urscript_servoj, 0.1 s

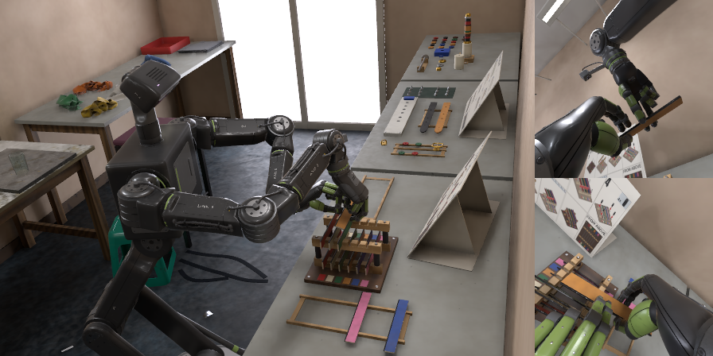R joints 84 13 -68 74 61 -103 69, 554 -41 236, -33 8 -94, 91 -25 -34, 25, tips 14 27 124, 23 67 126, 6 67 125, -10 41 61, -22 40 55. L joints 82 22 -120 110 -38 -91 123, 546 4 233, 90 -24 -35, -36 2 -93, 9, tips 15 -36 124, 24 -60 125, 7 -60 125, -10 -40 66, -21 -39 59. Torso joints 420. Base. Camera 600 -1389 1051, -17 88 -45, 98 12 -13
servoj([1.4580, 0.2258, -1.1829, 1.2977, 1.0573, -1.7986, 1.1968]) # right
rq_move(188) # right
set_thumb([0.014, 0.027, 0.124]) # right
set_index([0.023, 0.067, 0.126]) # right
set_middle([0.006, 0.067, 0.125]) # right
set_ring([-0.010, 0.041, 0.061]) # right
set_little([-0.022, 0.040, 0.055]) # right
servoj([1.4294, 0.3906, -2.0908, 1.9224, -0.6671, -1.5931, 2.1383]) # left
rq_move(230) # left
set_thumb([0.015, -0.036, 0.124]) # left
set_index([0.024, -0.060, 0.125]) # left
set_middle([0.007, -0.060, 0.125]) # left
set_ring([-0.010, -0.040, 0.066]) # left
set_little([-0.021, -0.039, 0.059]) # left
set_torso([0.420])
set_base([0.000, 0.000, 0.0000])

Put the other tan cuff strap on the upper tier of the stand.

servoj([1.4580, 0.2263, -1.1823, 1.2990, 1.0575, -1.7987, 1.1974]) # right
rq_move(228) # right
set_thumb([0.014, 0.031, 0.124]) # right
set_index([0.023, 0.064, 0.125]) # right
set_middle([0.006, 0.065, 0.125]) # right
set_ring([-0.010, 0.040, 0.061]) # right
set_little([-0.021, 0.040, 0.055]) # right
servoj([1.4210, 0.3819, -2.0840, 1.9019, -0.6678, -1.5931, 2.1425]) # left
rq_move(248) # left
set_thumb([0.015, -0.038, 0.124]) # left
set_index([0.024, -0.056, 0.125]) # left
set_middle([0.007, -0.055, 0.125]) # left
set_base([0.000, 0.000, -0.0003])
